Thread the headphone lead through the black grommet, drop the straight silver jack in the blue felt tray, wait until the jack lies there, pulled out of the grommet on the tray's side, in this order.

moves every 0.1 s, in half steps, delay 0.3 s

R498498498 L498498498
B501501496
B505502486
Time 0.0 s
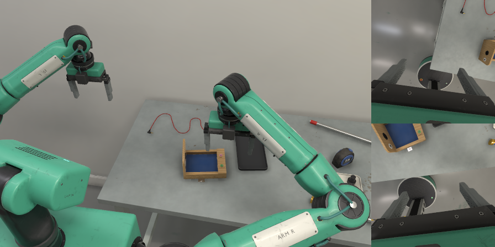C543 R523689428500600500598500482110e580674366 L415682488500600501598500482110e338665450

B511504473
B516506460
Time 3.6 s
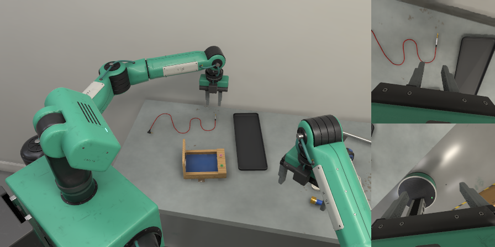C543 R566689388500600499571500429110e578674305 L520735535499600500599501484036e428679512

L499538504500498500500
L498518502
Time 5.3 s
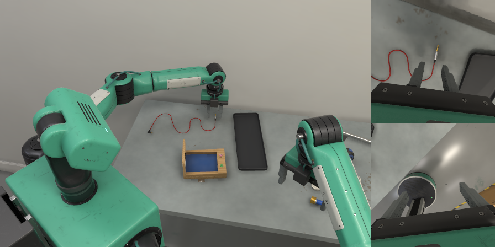C543 R566689388500600499571500429110e578674305 L521755538500600500599500490036e432690510

L498506498
hold
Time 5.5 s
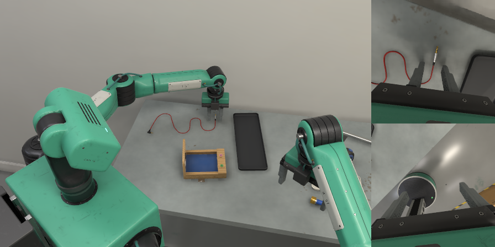C543 R566690388500600499571500429110e578674305 L521758538500600500600500490036e432691510

L498498500
hold
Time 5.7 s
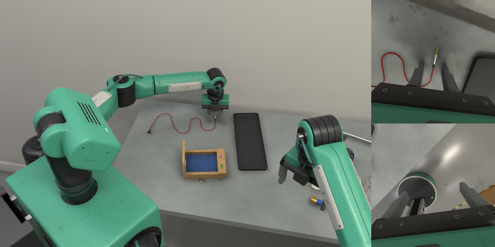C543 R566689388500600499571500429110e578674305 L521759538500600500600500490036e433692509

L498498500500500500464
hold
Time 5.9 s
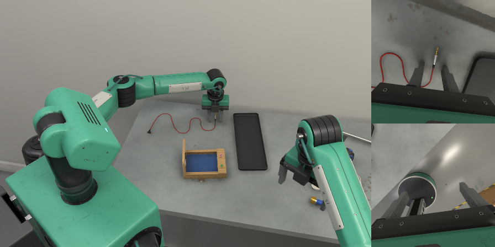C543 R566689388500600499571500429110e578674305 L521760538500600500600500490036e433692509

hold
hold
hold
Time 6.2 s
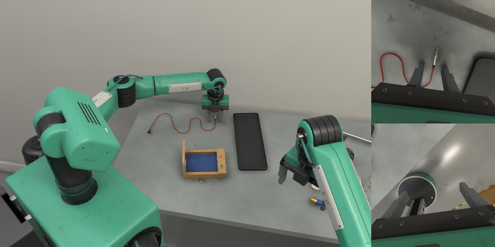C543 R566689388500600499571500429110e578674305 L521760538500600500600500490035e433692509

hold
hold
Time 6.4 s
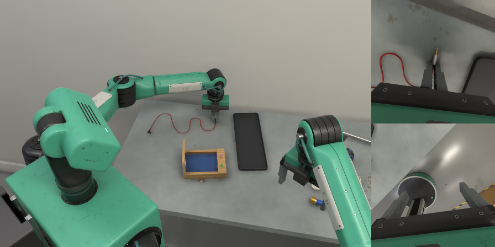C543 R566689388500600499571500429110e578674305 L521760538500600500600500490003e433692509

R490502513498504502460e504492517 L496480499
R480508527495508507460e506482529 L494462497502502500500
R469514548492512511460e508468546 L483442493502508500500
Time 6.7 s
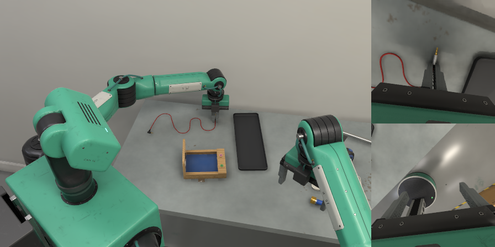C543 R566689388500600499571500429110e578674305 L521760538500600500600500490003e433692509

R459522563488516514460e509462566 L464432487500518500500
R451524576486520516460e507454578 L439438477498530500500
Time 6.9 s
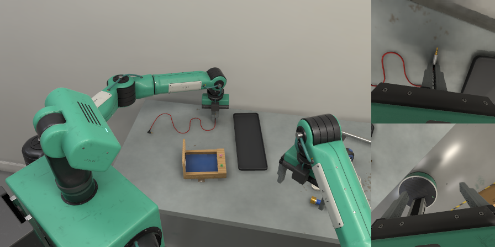C543 R565690390499600498569500428100e578674306 L521757538500600500599500490003e432692509

R448526583487522518479e504460585 L419460470498542502500
R447526585487524520500e503482591 L410474465500548502500
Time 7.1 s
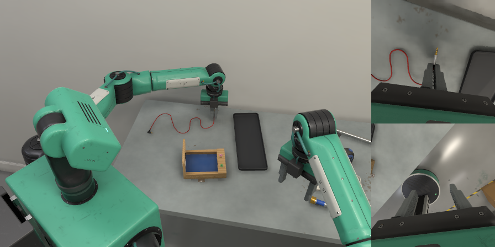C543 R561692395494600495565500424060e579670310 L519751537500600501599500486003e430689511

R449528586489524523500e502504595 L406482462500550502500
R449530586491522523500e501518595 L404484462498550502500
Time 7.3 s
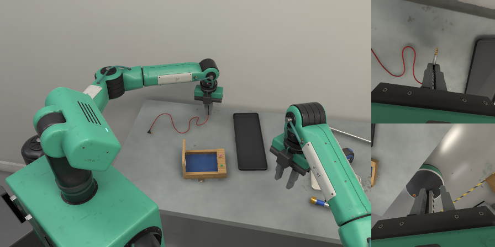C543 R556695404487599490559499419028e579665318 L512745534500600501596500473003e423685514

R449528586491522523500e495518590 L407484460498550502500
R447528587491524523500 L410484453498552502500
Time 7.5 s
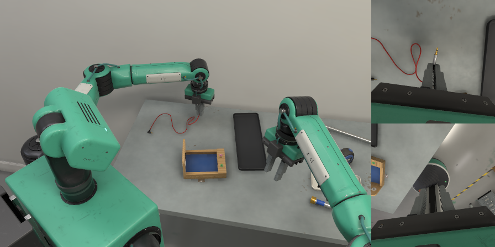C543 R551698413478597486552499414028e580663328 L503743530500600502590500456003e412684516

R447528587493524523500 L415484445498554502500
R449526586495522523500 L426486437498556502500e434488499
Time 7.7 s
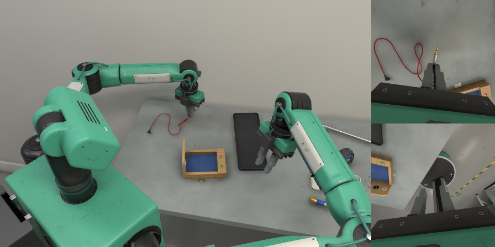C543 R545702423469594484545500410028e580664337 L493741526500600501580501440003e402683518

R449526586495524523500 L438490426498558502500
R451526588497524524500e482536572 L454492415500558502500
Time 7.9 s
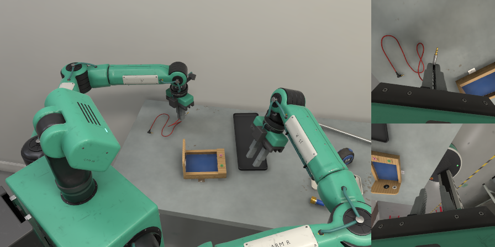C543 R539705432459590484536499407028e579666347 L483739521500600501567501426003e392682518

R451528588497524524500e478536572 L467494406500556500500e482500497
R449532586498522526500e476554567 L481496404498552500500
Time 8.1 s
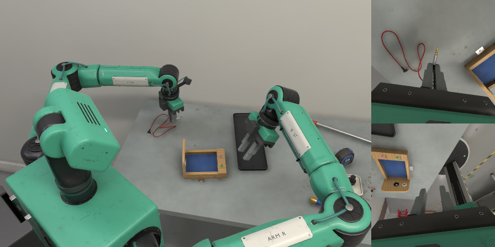C543 R534708442450586485528500404028e577669356 L476738514500600501550501413003e384681518

R446538581500522526500 L490500412498546502500
R445544573500520528500 L500496431500534502500
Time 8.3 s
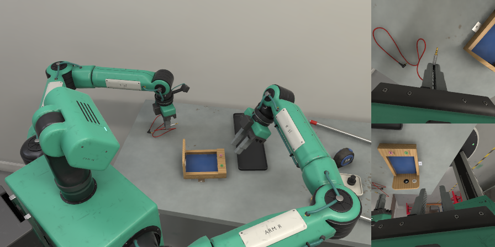C543 R527711454440579489517499402028e574674367 L471737502500600501526501403003e378680517

R441554560500516528500 L501498452500522502500
R439562548502512529500 L499498476498512500500
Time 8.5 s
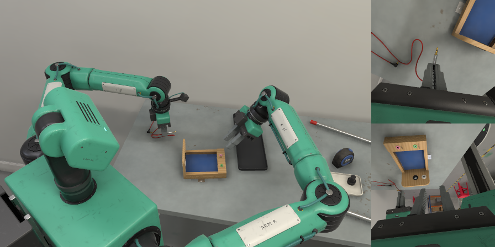C543 R522715461434574492512499401028e572678371 L470737495500600501513501401003e379680517

R438568536502510529500
R443568520502506527500 L498498498500500500500
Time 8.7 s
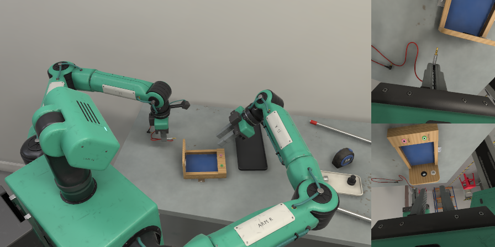C543 R514722470424565497504499400028e568688379 L470737488500600501500501400003e382680518

R450562507503504521500 L500498498
R466546499502502514500
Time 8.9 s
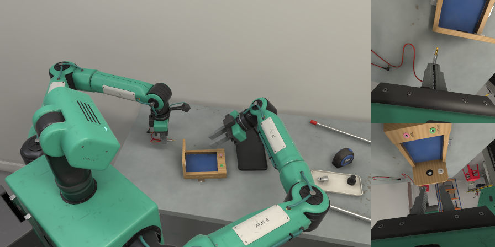C543 R509727474419559499501500400028e567692380 L470737487500600500498500400003e382681518

R478528497501500510500
R488514498
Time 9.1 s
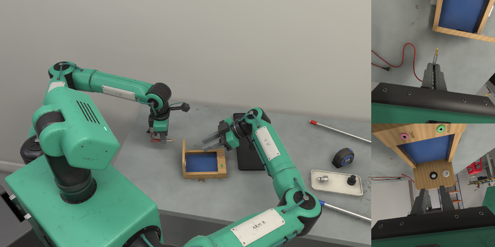C543 R503734475414551500499500400028e564701382 L470737487500600500498500400003e382681518

hold
hold
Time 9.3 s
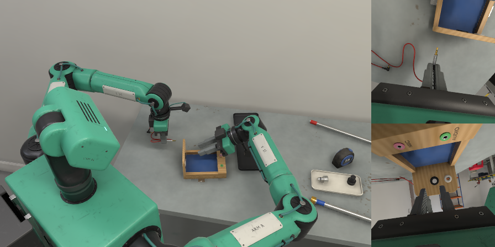C543 R500739475411546501499500400028e562708382 L470737487500600500498500400003e382681518

hold
hold
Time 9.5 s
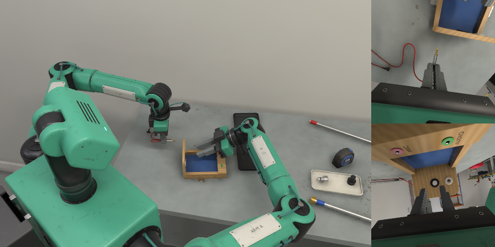C543 R499740476411546501499500400028e561709382 L470737487500600500498500400003e382681518

hold
R501496494 L503498496
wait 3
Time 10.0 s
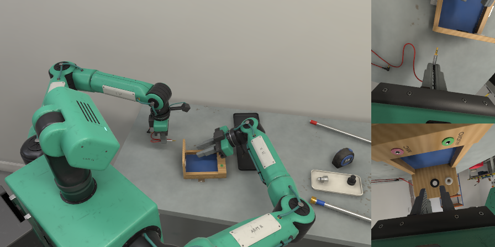C543 R499740476411546501499500400028e561709382 L470737487500600500498500400003e382681518

L500508484
L501518468
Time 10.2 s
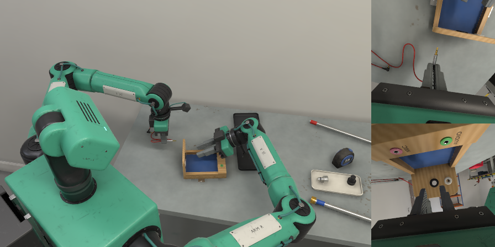C543 R499740475411546501499500400028e562709382 L470737487500600500498500400003e382681518

L500528456
L503532450
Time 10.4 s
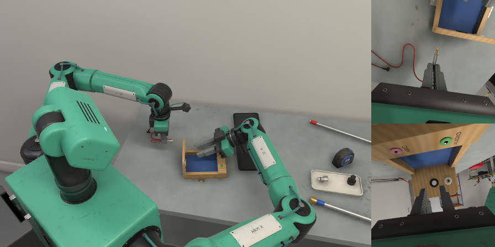C543 R499740475411546501499500400028e562709382 L470737487500600500498500400003e383681518

L518528456
L531518468
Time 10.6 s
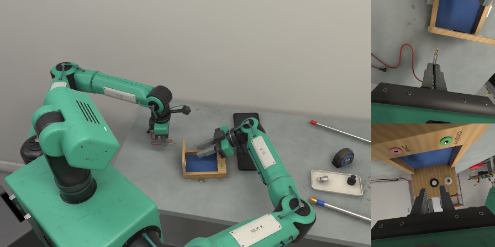C543 R499740475411546501499500400028e561709382 L470739484500600500498500400003e384682518

R494504497501500496500 L531508482
R486512496501502490500e503486505 L525502492
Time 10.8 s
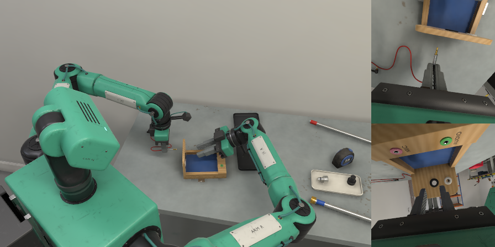C543 R499740475411546501499500400028e561709382 L471744478500600500498500400003e389684518

R482516495500502486500e503484505 L523498497
R482516495500500486500 L521496497
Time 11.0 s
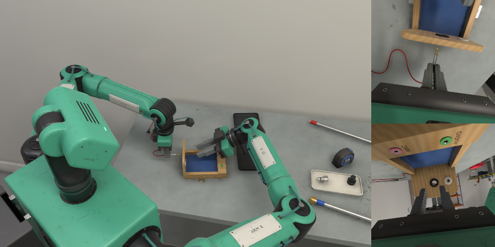C543 R499740475411546501499500400028e561709382 L474745476500600500498500400003e392685518

R480514495500500488500 L523496497
R478510497499500492500 L523498497
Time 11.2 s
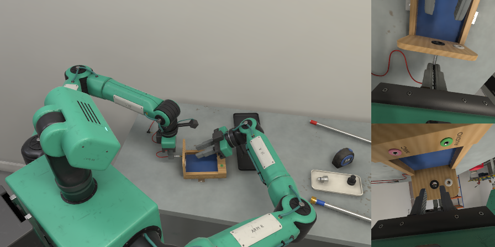C543 R498741475413549502498500400028e562707382 L477746475500600500498500400003e395685518

R478506497501500494500 L521498497
R478502497 L518498499
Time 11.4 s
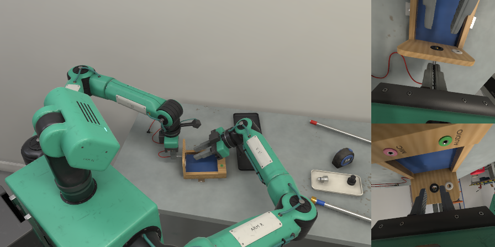C543 R496743475415553502498500400028e562706382 L479746475500600500498500400003e397686518

R488500498 L510498497
L505498497
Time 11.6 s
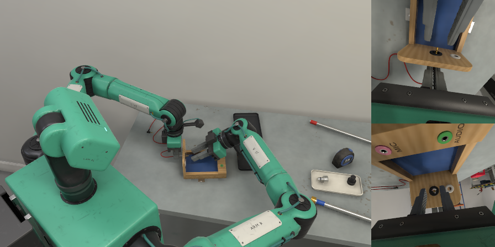C543 R494745475417556502498500400028e562706383 L482746475500600500498500400003e400686518

R500498498
hold
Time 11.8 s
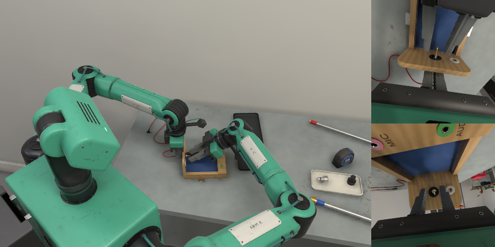C543 R491745474418557502498500400028e562705383 L484746475500600500498500400003e401686518

R500498498500500500472
hold
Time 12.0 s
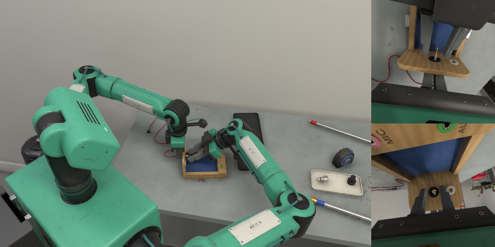C543 R491745475418557502498500400028e561706384 L484746475500600500498500400003e402686518

R501498496498500500500
hold
